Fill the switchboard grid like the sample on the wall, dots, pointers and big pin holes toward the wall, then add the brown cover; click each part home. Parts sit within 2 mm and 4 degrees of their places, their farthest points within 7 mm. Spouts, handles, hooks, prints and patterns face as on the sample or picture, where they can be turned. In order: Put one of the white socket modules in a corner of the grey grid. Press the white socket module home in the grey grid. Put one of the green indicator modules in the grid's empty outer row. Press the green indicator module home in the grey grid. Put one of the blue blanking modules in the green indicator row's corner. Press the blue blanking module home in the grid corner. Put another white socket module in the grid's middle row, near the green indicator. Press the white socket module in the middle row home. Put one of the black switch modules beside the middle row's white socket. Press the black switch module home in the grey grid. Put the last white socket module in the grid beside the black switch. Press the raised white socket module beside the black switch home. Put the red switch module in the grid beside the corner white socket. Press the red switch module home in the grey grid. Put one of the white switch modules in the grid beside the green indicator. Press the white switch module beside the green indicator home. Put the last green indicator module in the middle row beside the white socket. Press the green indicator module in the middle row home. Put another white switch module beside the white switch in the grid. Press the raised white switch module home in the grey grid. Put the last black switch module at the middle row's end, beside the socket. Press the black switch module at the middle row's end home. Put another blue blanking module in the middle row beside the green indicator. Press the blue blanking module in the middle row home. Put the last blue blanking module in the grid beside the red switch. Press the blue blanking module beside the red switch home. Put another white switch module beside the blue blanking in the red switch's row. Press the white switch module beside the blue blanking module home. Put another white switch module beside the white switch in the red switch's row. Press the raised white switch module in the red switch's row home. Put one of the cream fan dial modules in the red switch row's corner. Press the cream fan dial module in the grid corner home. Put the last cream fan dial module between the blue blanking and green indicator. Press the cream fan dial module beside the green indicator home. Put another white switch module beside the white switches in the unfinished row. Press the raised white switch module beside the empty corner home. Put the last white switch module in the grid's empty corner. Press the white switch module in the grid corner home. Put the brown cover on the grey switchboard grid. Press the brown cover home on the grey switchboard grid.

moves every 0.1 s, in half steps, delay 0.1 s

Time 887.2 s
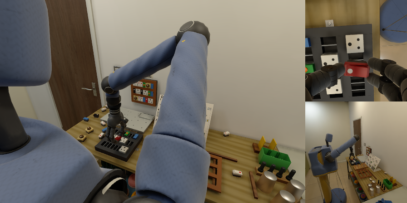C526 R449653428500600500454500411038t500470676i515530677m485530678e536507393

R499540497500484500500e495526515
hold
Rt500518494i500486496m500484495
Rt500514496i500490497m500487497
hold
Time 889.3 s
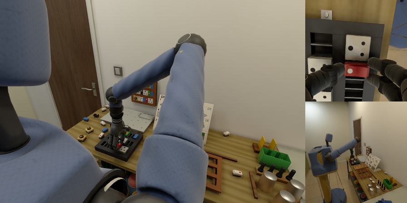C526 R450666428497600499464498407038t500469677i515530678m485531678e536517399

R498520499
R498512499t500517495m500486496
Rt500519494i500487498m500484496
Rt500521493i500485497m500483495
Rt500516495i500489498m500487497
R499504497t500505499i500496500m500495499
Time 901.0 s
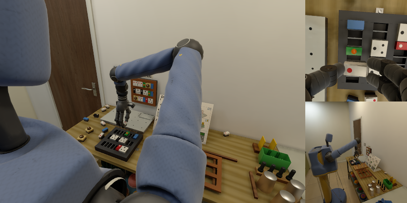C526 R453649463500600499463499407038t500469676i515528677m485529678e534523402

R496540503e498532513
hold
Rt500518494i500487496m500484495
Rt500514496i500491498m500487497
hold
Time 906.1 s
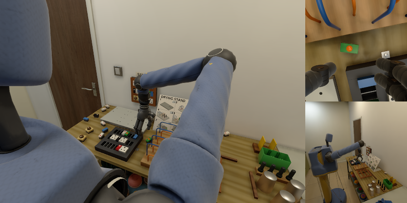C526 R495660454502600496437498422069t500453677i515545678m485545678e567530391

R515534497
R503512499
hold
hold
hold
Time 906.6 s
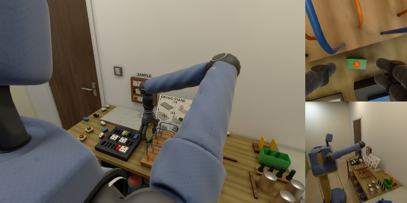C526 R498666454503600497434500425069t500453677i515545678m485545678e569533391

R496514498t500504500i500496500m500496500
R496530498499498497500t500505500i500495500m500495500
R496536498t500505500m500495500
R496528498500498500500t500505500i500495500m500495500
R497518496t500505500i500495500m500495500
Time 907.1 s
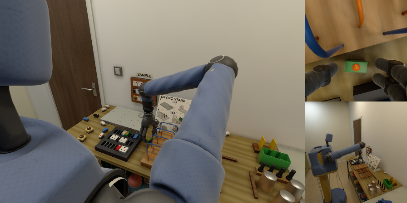C526 R498671454504600496434500424061t500457677i515540678m485541678e568537393

R499508497t500505500i500495500m500495500
R498502499t500505500i500495500m500494500
Rt500505500i500495500m500494500
Rt500505500i500495500m500494500
Rt500505500i500495500m500494500
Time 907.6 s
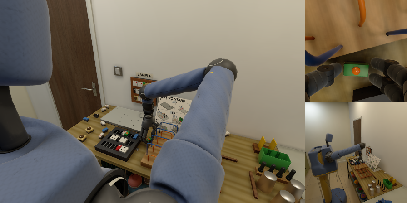C526 R498674453504600496435500424048t500464677i515534678m485534678e568538394

Rt500505500i500495500m500494500
Rt500500499i500495500m500499500
Rt500501499i500499500m500498499
Rt500509498i500495499m500493498
Rt500518495i500490497m500487496
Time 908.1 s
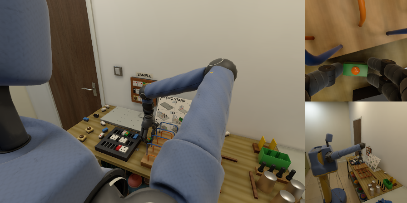C526 R498673453504600496435500424042t500466677i515529678m485530678e568538394

Rt500523493i500485495m500483495
R496498498
Rm500482494
Rm500482495
R496492498t500517495i500487497m500484496
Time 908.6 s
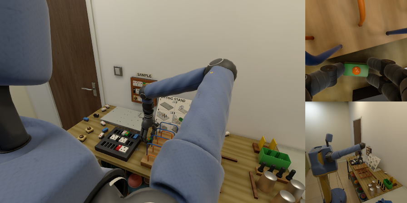C526 R498674453504600496435500424038t500469676i515529678m485530678e568538394

R492460498500498500500t500514496i500490498m500487497
R480428494500494500500e489454490
R453420487500488500500t500515496i500489497m500486496e473446495
R426436478500482500500
R407456471500478500500t500516495i500488496m500485496
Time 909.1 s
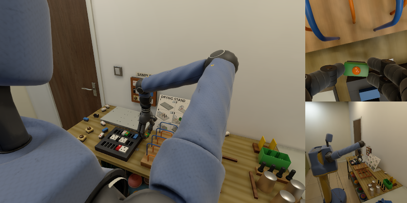C526 R492661451504600497440500420038t500469676i515529678m485530678e566530392

R399470469500476500500t500518495i500487496m500484496
R397482465498476499500
R400492467498476499500t500515495i500489497m500486496e431490525
R422514473500480500500t500514496i500490497m500487496
R448532483500484500500
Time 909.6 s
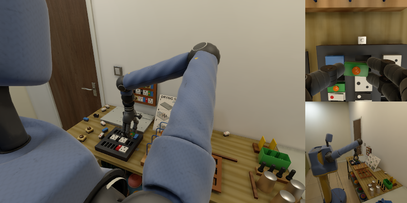C526 R467656444505600498458500409038t500469676i515529678m485530678e550524397

R476528490t500516495i500489497m500486496
hold
hold
hold
hold
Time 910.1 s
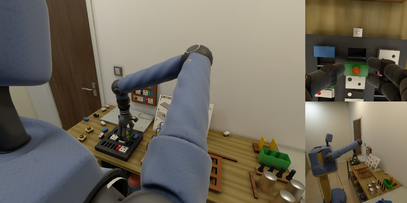C526 R462660442505600498462500407038t500469676i515529678m485530678e545527400

hold
R498510499500496500500
R498520499497496501500
R496520498
R496514498
R496512498501498498500
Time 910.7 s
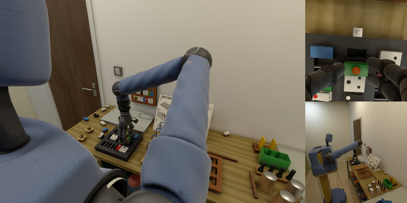C526 R462664442505600497464498407038t500469676i515529678m485530678e545529401

R498514499
R498522499
R498528499
R498522499
Rt500519494i500487496m500484496
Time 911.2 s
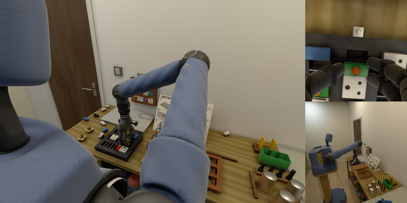C526 R462669442505600497465499406038t500469676i515529678m485530678e544533402

Rt500520493i500485495m500482495
hold
Rt500515496i500489497m500486497
R498504499t500505499i500496499m500495499
R498498499t500499500i500501500m500501500
R498496499t500498500i500502500m500502500
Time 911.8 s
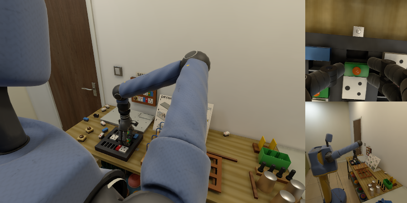C526 R462669442505600497465499406039t500469676i515530678m485531678e544533402

R498490499500502500500t500497500i500503500m500503500
R496464498498502504500t500496500i500504500m500504500e507478490
R496440491497500505500t500495500i500506500m500504500
R482448460493500510500i500504500
R473474430492500512500m500501500
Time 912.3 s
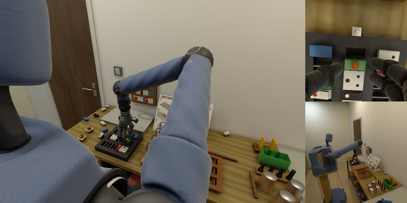C526 R462661441502600496464497407049t500463676i515535678m485536678e546528400

R479498449493500510500
R492508485
R498516504
R498522504
R499530502
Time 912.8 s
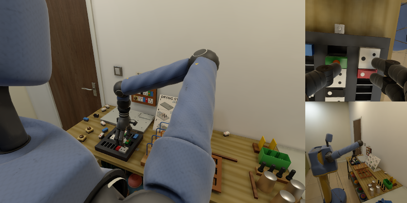C526 R459662433497600492465491407052t500462676i515536678m485537678e551530399

R500532504
R501524503t500499501
hold
Rt500495503
Rt500493504
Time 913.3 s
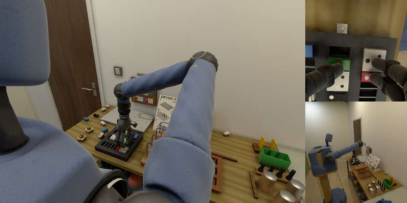C526 R459665434497600494465494407047t500467674i515536678m485537678e551533400

R500512496t500496503i500498500m500498500
R512480499496498500500t500499502i500497500m500497500e509484491
R528442503496494498500t500505500i500493499m500492499e516454477
R546412508501492498500t500511497i500490498m500490498e528434463
R559406508503490495500t500498500i500501500m500501500
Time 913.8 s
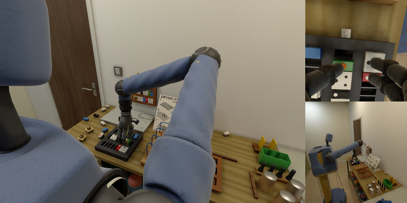C526 R463658435499600494467494406041t500468676i515532677m485532678e552528398

R575418511504490493500m500504501
R585432514504490493500t500492502
R595448517505490494500i500502501
R601456518505490494500e548462450
R603464519504490493500e545466451
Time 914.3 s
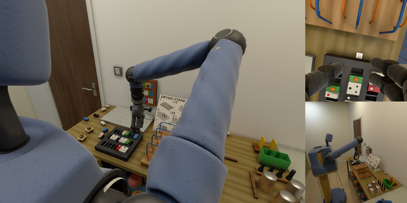C526 R485640439504600499476500403047t500465676i515534678m485534678e564513385

R603464519504490493500e542470454
R601466518506490492500e543476455
R604466517506490492500e542478454
R604468517505490491500e539480455
R605468518505490491500e536482456
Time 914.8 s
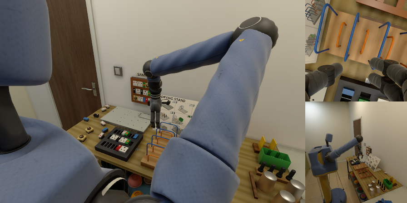C526 R513631444509600503485505401047t500465676i515534678m485534678e576504371

R603468519505490491500e535484457
R603468519505490491500e535486457
R605470515505490491500e535488457
R605472513506490492500e535492457
R606476512505492491500e534496459
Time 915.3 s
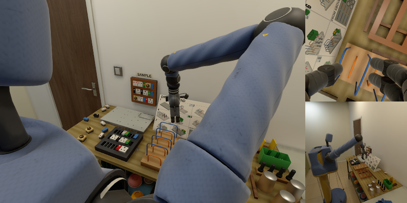C526 R542623448515599508495509401047t500465676i515534678m485534678e585500359

R607478510505492491500e533498461
R608482508505490489500e533500461
R607486505505490489500e535504462
R608488504505490491500e535508462
R609492502505490491500e549528462
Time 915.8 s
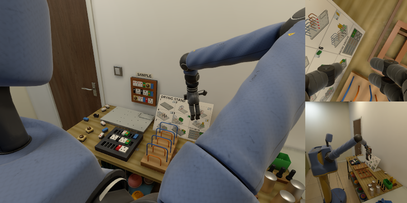C526 R571619451521597514504513401047t500465676i515534678m485534678e594498348

R610494500505490491500e558544462
R610498500505490491500
R610498500504490488500
R607502501504492488500
R602514507505492491500e545552478
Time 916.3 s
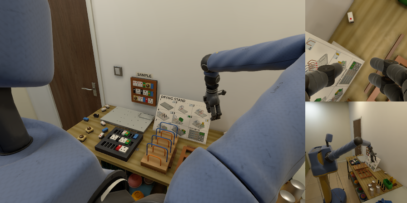C526 R601619451527595518514515402047t500465676i515534678m485534678e606505337

R601532513505490491500e547564488
R593554520504490488500e543576499
R580566527504490488500e538586508
R562580532505490489500e539602516
R552586535505492489500e528592521
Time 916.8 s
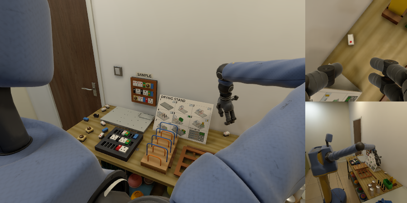C526 R626631457532592523524516404047t500465676i515534678m485534678e616520335

R540594536505492489500
R535596538504490488500
R533596537504490488500
R532594539505490491500e503574533
R528584532504492493500e507582526
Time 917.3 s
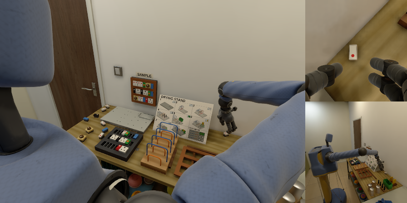C526 R638656466538588527532515407047t500465676i515534678m485534678e620538342

R521566524504494493500e504568522
R509536513
hold
R495494502
hold
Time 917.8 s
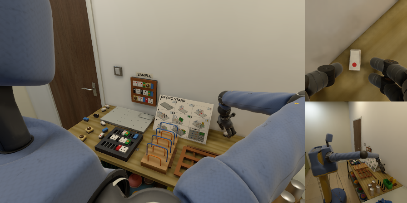C526 R642668471540587530536515408047t500465676i515534678m485534678e620550346

R497500501t500504500i500496500m500495500
R504510506i500495500
R508520511t500504500i500495500m500495500
R510524512t500504500i500495500m500495500
R507520508t500504500i500495500m500495500
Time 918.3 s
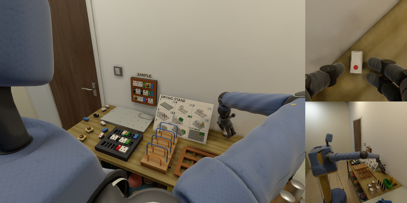C526 R644671473540587530536515408038t500469676i515529678m485529678e620551347

R504512505t500504500i500495500m500495500
R501504503t500504500i500495500m500495500
Rt500504500i500495500m500495500
Rt500504500i500495500m500495500
R496498498t500504500i500495500m500495500
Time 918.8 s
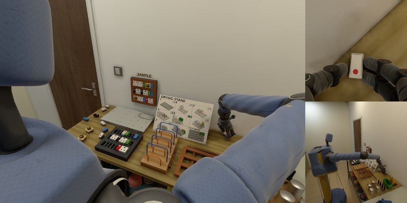C526 R645674474540587530536515408025t500475676i515522678m485522678e619554349

Rt500504500i500495500m500495500
Rt500499500i500495500m500499500
Rt500506498i500495498m500495498
R496492498t500514495i500490496m500489496
R490464493t500521492i500486494m500485494
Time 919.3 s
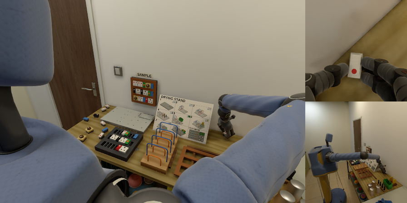C526 R645674474540587530536515408019t500477676i515518678m485519678e619554349

R481436479m500485494
R472432454t500520492i500485494m500484494
R468452430500498500500m500483494
R468486417500496500500
R471516416499496502500i500487495e538528434
